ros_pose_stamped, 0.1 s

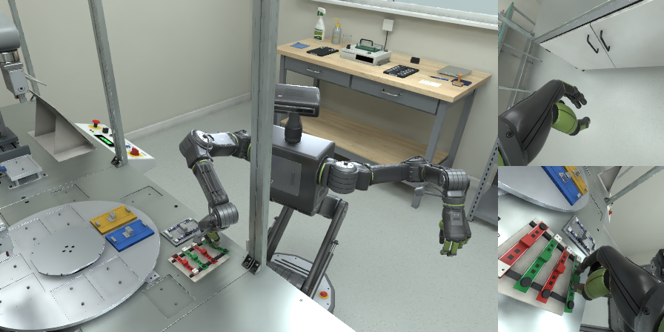R 429 -71 15, -24 5 -97, -24 -97 0, 4, tips 15 30 124, 22 54 126, 6 44 70, -10 40 62, -21 40 55. L 78 595 65, -24 -2 -97, -85 -48 21, 25, tips 15 -27 124, 24 -67 125, 7 -67 126, -10 -40 66, -21 -39 59. Base. Camera 1237 575 939, -73 -46 -52, -54 84 2
right_pose: {position: {x: 0.4289, y: -0.0711, z: 0.0150}, orientation: {x: -0.985, y: 0.119, z: 0.121, w: 0.012}}
right_gripper: {position: 0.0042}
right_thumb: {thumb_x: 0.0152, thumb_y: 0.0298, thumb_z: 0.1242}
right_index: {index_x: 0.0216, index_y: 0.0542, index_z: 0.1257}
right_middle: {middle_x: 0.0063, middle_y: 0.0437, middle_z: 0.0698}
right_ring: {ring_x: -0.0098, ring_y: 0.0404, ring_z: 0.0618}
right_little: {little_x: -0.0208, little_y: 0.0399, little_z: 0.0555}
left_pose: {position: {x: 0.0783, y: 0.5945, z: 0.0653}, orientation: {x: 0.853, y: -0.508, z: -0.098, w: 0.067}}
left_gripper: {position: 0.0252}
left_thumb: {thumb_x: 0.0146, thumb_y: -0.0269, thumb_z: 0.1241}
left_index: {index_x: 0.0239, index_y: -0.0670, index_z: 0.1255}
left_middle: {middle_x: 0.0066, middle_y: -0.0671, middle_z: 0.1256}
left_ring: {ring_x: -0.0100, ring_y: -0.0403, ring_z: 0.0659}
left_little: {little_x: -0.0211, little_y: -0.0390, little_z: 0.0592}
base: {forward: 0.0000, left: 0.0000, turn_left: 0.000}

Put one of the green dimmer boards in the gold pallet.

right_pose: {position: {x: 0.4296, y: -0.0722, z: 0.0347}, orientation: {x: -0.985, y: 0.118, z: 0.121, w: 0.014}}
right_gripper: {position: 0.0000}
right_thumb: {thumb_x: 0.0171, thumb_y: 0.0478, thumb_z: 0.1192}
right_index: {index_x: 0.0196, index_y: 0.0362, index_z: 0.1187}
right_middle: {middle_x: 0.0063, middle_y: 0.0437, middle_z: 0.0668}
right_ring: {ring_x: -0.0098, ring_y: 0.0404, ring_z: 0.0588}
right_little: {little_x: -0.0209, little_y: 0.0394, little_z: 0.0543}
left_pose: {position: {x: 0.0787, y: 0.5945, z: 0.0654}, orientation: {x: 0.853, y: -0.508, z: -0.098, w: 0.067}}
left_gripper: {position: 0.0253}
left_thumb: {thumb_x: 0.0147, thumb_y: -0.0269, thumb_z: 0.1241}
left_index: {index_x: 0.0239, index_y: -0.0676, index_z: 0.1248}
left_ring: {ring_x: -0.0102, ring_y: -0.0401, ring_z: 0.0654}
left_little: {little_x: -0.0208, little_y: -0.0390, little_z: 0.0594}
